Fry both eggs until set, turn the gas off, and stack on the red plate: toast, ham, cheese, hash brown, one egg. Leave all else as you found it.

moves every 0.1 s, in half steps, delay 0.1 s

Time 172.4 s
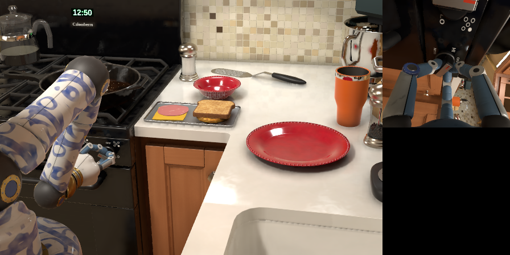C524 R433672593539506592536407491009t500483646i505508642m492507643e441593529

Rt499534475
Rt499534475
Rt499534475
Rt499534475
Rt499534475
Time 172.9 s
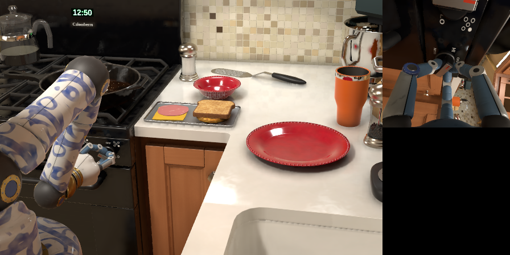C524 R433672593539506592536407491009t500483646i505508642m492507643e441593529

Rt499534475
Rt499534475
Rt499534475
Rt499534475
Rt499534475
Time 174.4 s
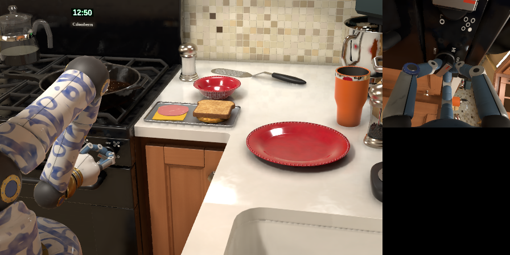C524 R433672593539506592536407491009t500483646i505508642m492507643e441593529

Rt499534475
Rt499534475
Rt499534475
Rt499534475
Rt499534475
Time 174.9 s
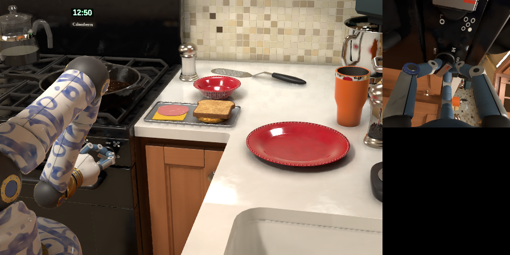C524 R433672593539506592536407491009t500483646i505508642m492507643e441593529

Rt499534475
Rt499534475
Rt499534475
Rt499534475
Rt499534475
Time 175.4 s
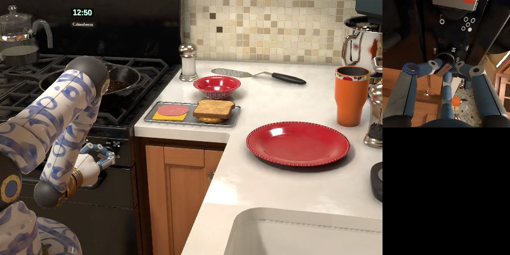C524 R433672593539506592536407491009t500483646i505508642m492507643e441593529

Rt499534475
Rt499534475
Rt499534475
Rt499534475
Rt499534475
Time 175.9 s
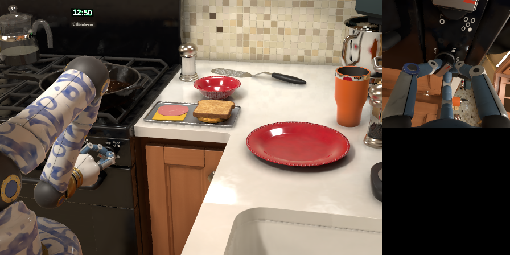C524 R433672593539506592536407491009t500483646i505508642m492507643e441593529

Rt499534475
Rt499534475
Rt499534475
Rt499534475
Rt499534475
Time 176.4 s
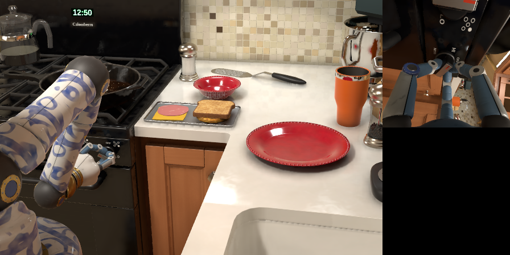C524 R433672593539506592536407491009t500483646i505508642m492507643e441593529

Rt499534475
Rt499534475
Rt499534475
Rt499534475
Rt499534475
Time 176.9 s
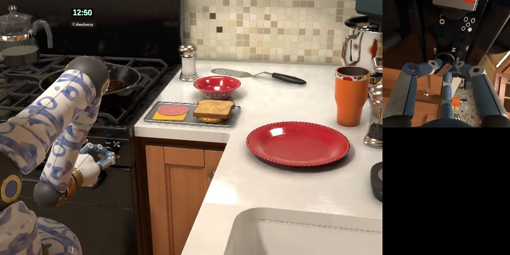C524 R433672593539506592536407491009t500483646i505508642m492507643e441593529

Rt499534475
Rt499534475
Rt499534475
Rt499534475
Rt499534475
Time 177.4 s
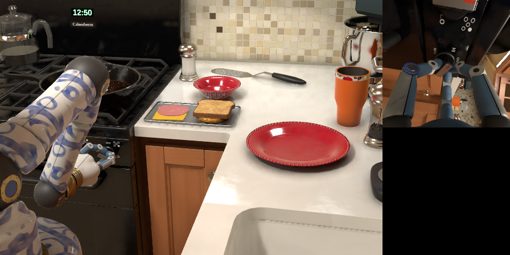C524 R433672593539506592536407491009t500483646i505508642m492507643e441593529

Rt499534475
Rt499534475
Rt499534475
Rt499534475
Rt499534475
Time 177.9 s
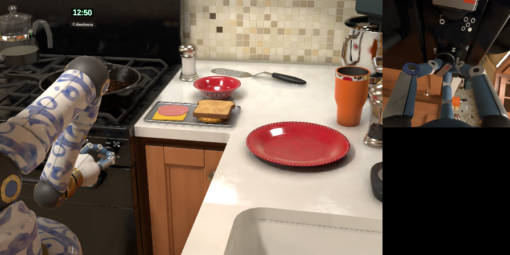C524 R433672593539506592536407491009t500483646i505508642m492507643e441593529

Rt499534475
Rt499534475
Rt499534475
Rt499534475
Rt499534475
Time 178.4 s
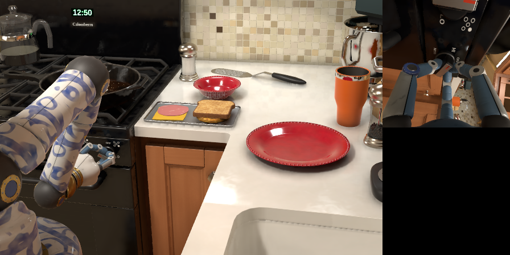C524 R433672593539506592536407491009t500483646i505508642m492507643e441593529

Rt499534475
Rt499534475
Rt499534475
Rt499534475
Rt499534475
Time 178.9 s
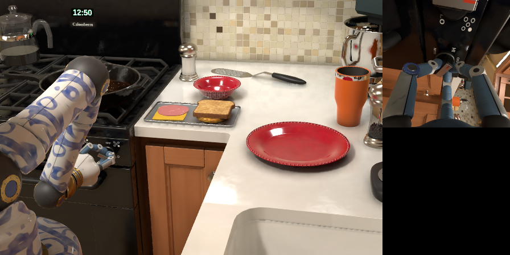C524 R433672593539506592536407491009t500483646i505508642m492507643e441593529

Rt499534475
Rt499534475
Rt499534475
Rt499534475
Rt499534475
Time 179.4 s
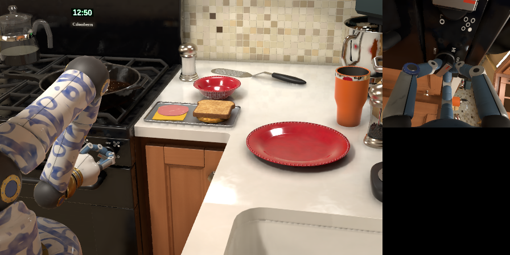C524 R433672593539506592536407491009t500483646i505508642m492507643e441593529

Rt499534475
Rt499534475
Rt499534475
Rt499534475
Rt499534475
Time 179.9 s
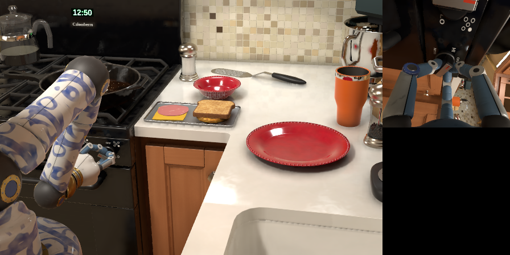C524 R433672593539506592536407491009t500483646i505508642m492507643e441593529

Rt499534475
Rt499534475
Rt499534475
Rt499534475
Rt499534475
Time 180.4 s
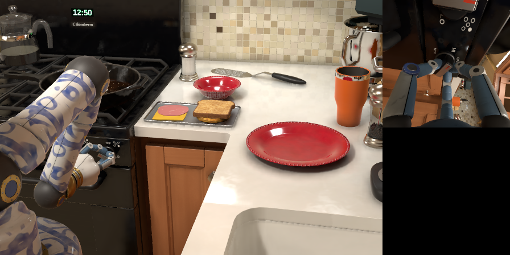C524 R433672593539506592536407491009t500483646i505508642m492507643e441593529

Rt499534475
Rt499534475
Rt499534475
Rt499534475
Rt499534475
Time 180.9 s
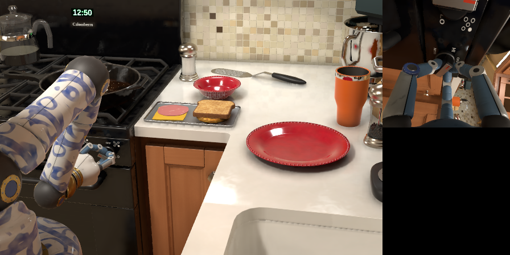C524 R433672593539506592536407491009t500483646i505508642m492507643e441593529

Rt499534475
Rt499534475
Rt499534475
Rt499534475
Rt499534475
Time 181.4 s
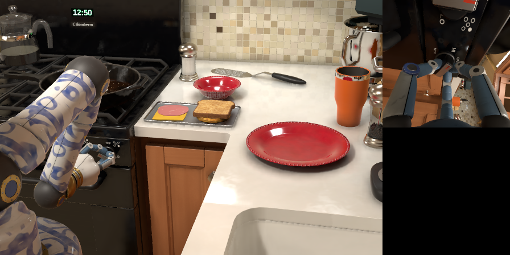C524 R433672593539506592536407491009t500483646i505508642m492507643e441593529

Rt499534475
Rt499534475
Rt499534475
Rt499534475
Rt499534475
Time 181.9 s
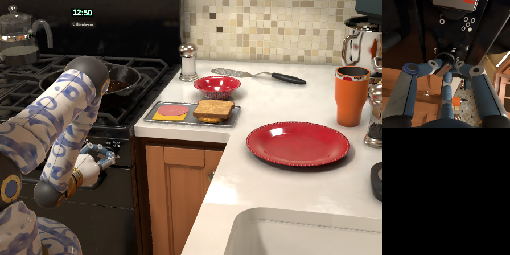C524 R433672593539506592536407491009t500483646i505508642m492507643e441593529

Rt499534475
Rt499534475
Rt499534475
Rt499534475
Rt499534475
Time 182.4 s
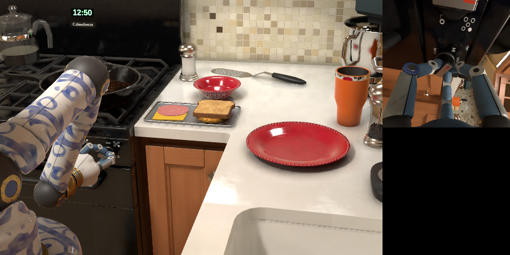C524 R433672593539506592536407491009t500483646i505508642m492507643e441593529

Rt499534475
Rt499534475
Rt499534475
Rt499534475
Rt499534475
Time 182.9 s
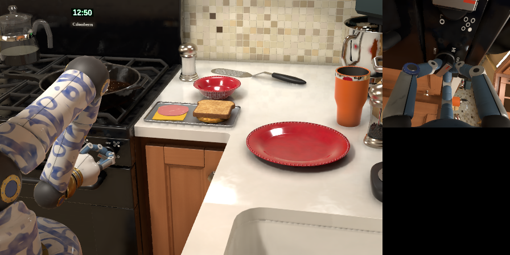C524 R433672593539506592536407491009t500483646i505508642m492507643e441593529

Rt499534475
Rt499534475
Rt499534475
Rt499534475
Rt499534475
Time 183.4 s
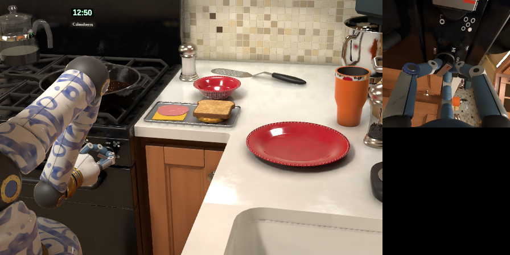C524 R433672593539506592536407491009t500483646i505508642m492507643e441593529

Rt499534475
Rt499534475
Rt499534475
Rt499534475
Rt499534475
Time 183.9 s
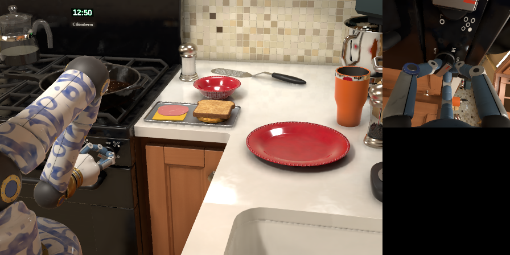C524 R433672593539506592536407491009t500483646i505508642m492507643e441593529

Rt499534475
Rt499534475
Rt499534475
Rt499534475
Rt499534475
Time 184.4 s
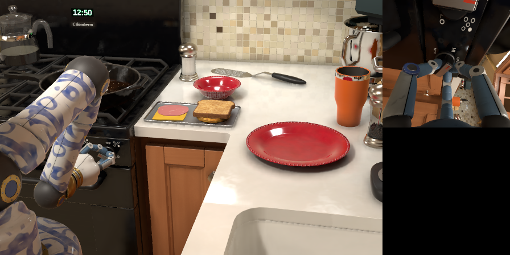C524 R433672593539506592536407491009t500483646i505508642m492507643e441593529

Rt499534475
Rt499534475
Rt499534475
Rt499534475
Rt499534475
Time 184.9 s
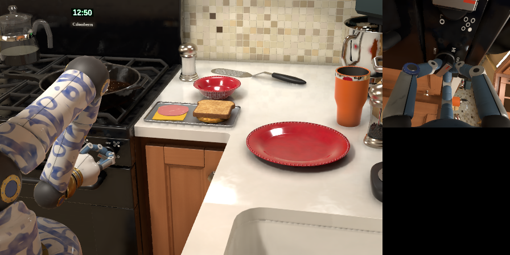C524 R433672593539506592536407491009t500483646i505508642m492507643e441593529

Rt499534475
Rt499534475
Rt499534475
Rt499534475
Rt499534475
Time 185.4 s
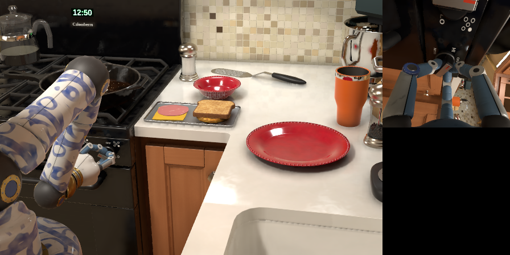C524 R433672593539506592536407491009t500483646i505508642m492507643e441593529

Rt499534475
Rt499534475
Rt499534475
Rt499534475
Rt499534475
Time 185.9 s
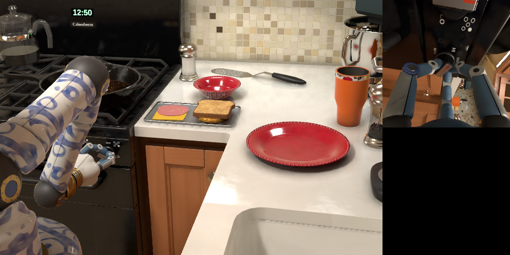C524 R433672593539506592536407491009t500483646i505508642m492507643e441593529

Rt499534475
Rt499534475
Rt499534475
Rt499534475
Rt499534475
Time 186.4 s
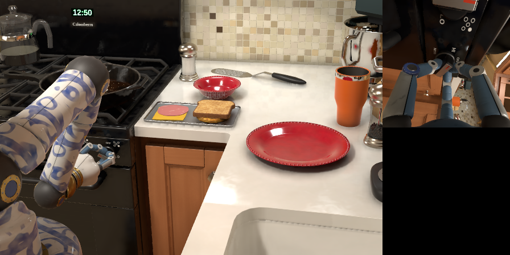C524 R433672593539506592536407491009t500483646i505508642m492507643e441593529

Rt499534475
Rt499534475
Rt499534475
Rt499534475
Rt499534475
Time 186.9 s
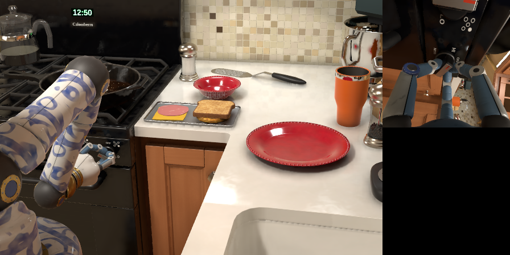C524 R433672593539506592536407491009t500483646i505508642m492507643e441593529

Rt499534475
Rt499534475
Rt499534475
Rt499534475
Rt499534475
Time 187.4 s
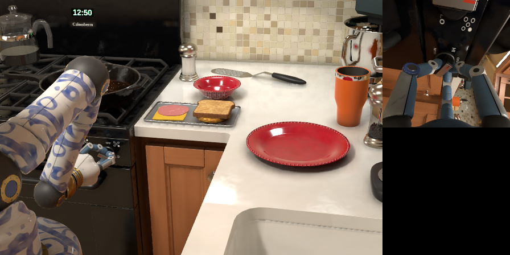C524 R433672593539506592536407491009t500483646i505508642m492507643e441593529

Rt499534475
Rt499534475
Rt499534475
Rt499534475
Rt499534475
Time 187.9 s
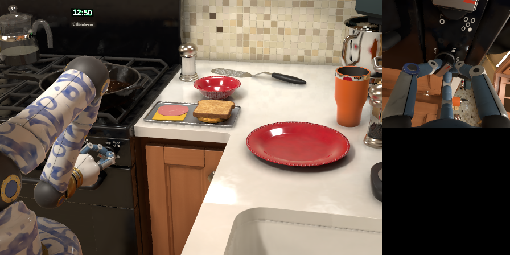C524 R433672593539506592536407491009t500483646i505508642m492507643e441593529

Rt499534475
Rt499534475
Rt499534475
Rt499534475
Rt499534475
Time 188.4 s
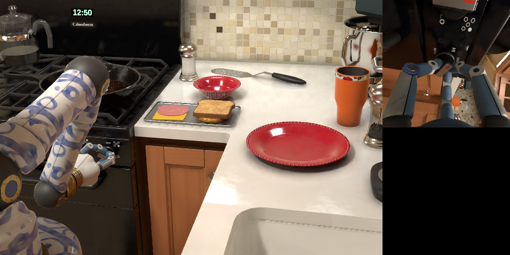C524 R433672593539506592536407491009t500483646i505508642m492507643e441593529

Rt499534475
Rt499534475
Rt499534475
Rt499534475
Rt499534475
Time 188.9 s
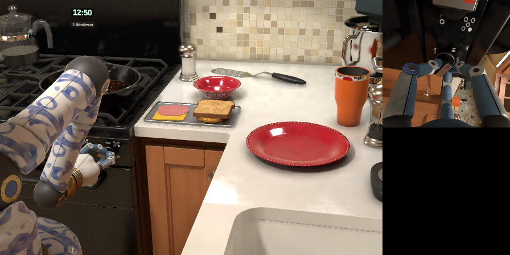C524 R433672593539506592536407491009t500483646i505508642m492507643e441593529

Rt499534475
Rt499534475
Rt499534475
Rt499534475
Rt499534475
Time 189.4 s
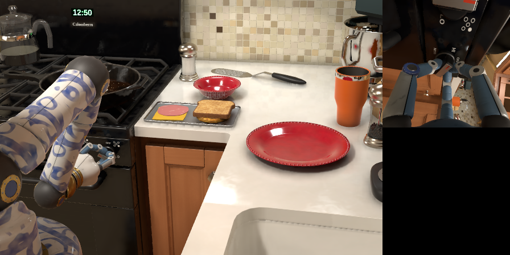C524 R433672593539506592536407491009t500483646i505508642m492507643e441593529

Rt499534475
Rt499534475
Rt499534475
Rt499534475
Rt499534475
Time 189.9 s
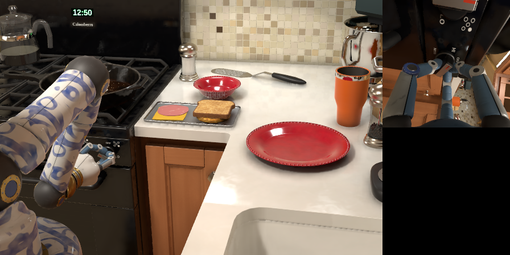C524 R433672593539506592536407491009t500483646i505508642m492507643e441593529

Rt499534475
Rt499534475
Rt499534475
Rt499534475
Rt499534475
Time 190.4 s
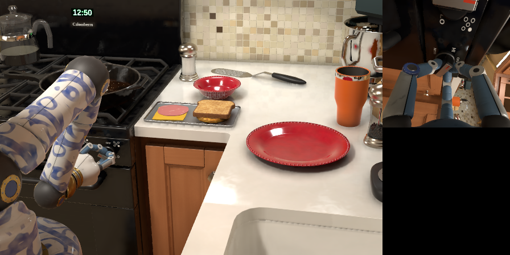C524 R433672593539506592536407491009t500483646i505508642m492507643e441593529

Rt499534475
Rt499534475
Rt499534475
Rt499534475
Rt499534475
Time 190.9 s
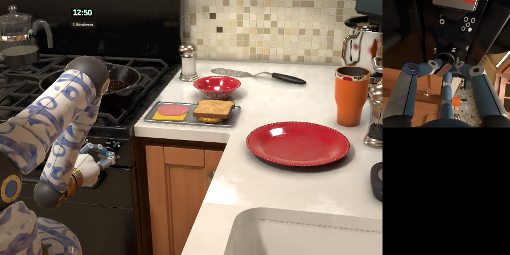C524 R433672593539506592536407491009t500483646i505508642m492507643e441593529

Rt499534475
Rt499534475
Rt499534475
Rt499534475
Rt499534475
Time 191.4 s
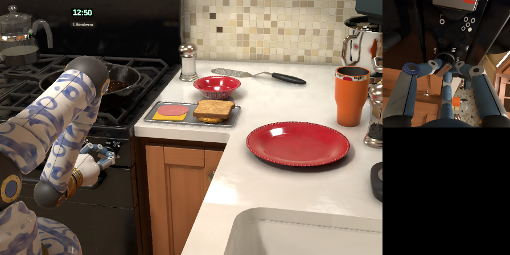C524 R433672593539506592536407491009t500483646i505508642m492507643e441593529

Rt499534475
Rt499534475
Rt499534475
Rt499534475
Rt499534475
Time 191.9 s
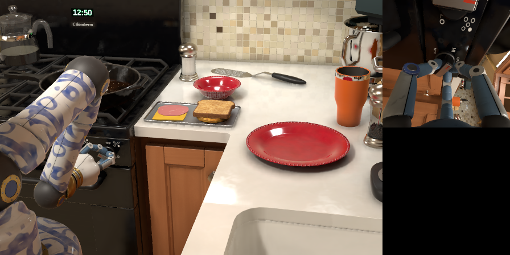C524 R433672593539506592536407491009t500483646i505508642m492507643e441593529

Rt499534475
Rt499534475
Rt499534475
Rt499534475
Rt499534475
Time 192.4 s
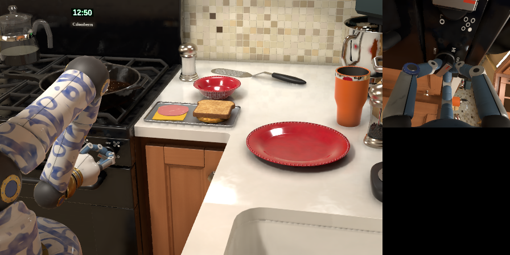C524 R433672593539506592536407491009t500483646i505508642m492507643e441593529

Rt499534475
Rt499534475
Rt499534475
Rt499534475
Rt499534475
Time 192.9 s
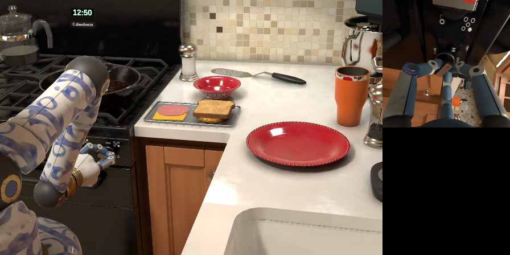C524 R433672593539506592536407491009t500483646i505508642m492507643e441593529

Rt499534475
Rt499534475
Rt499534475
Rt499534475
Rt499534475
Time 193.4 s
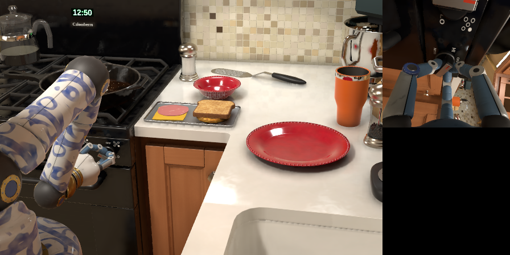C524 R433672593539506592536407491009t500483646i505508642m492507643e441593529

Rt499534475
Rt499534475
Rt499534475
Rt499534475
Rt499534475
